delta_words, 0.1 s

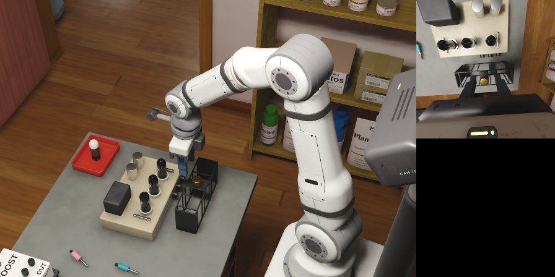R -55 1171 1013, 0 100 0, 31 0 95, 42. Base. Camera 2162, 0 73 69, 100 0 0

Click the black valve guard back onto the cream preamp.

R right 22 down 9 near 13 tipaway 0 B500500500
